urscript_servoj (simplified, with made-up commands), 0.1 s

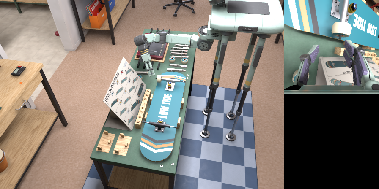R joints 11 84 -61 94 -67 97 -105, 576 364 130, -39 40 -83, -15 86 48, 64. Torso joints 601. Base. Camera 243 1694 1346, 21 -66 -72, -97 -23 -7
servoj([0.1943, 1.4701, -1.0625, 1.6434, -1.1733, 1.6917, -1.8383])
rq_move(120)
set_torso([0.601])
set_base([0.000, 0.000, 0.0000])

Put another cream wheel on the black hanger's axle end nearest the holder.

servoj([0.2407, 1.4948, -1.0795, 1.7377, -1.2810, 1.6601, -1.8572])
set_base([0.000, 0.000, 0.0001])
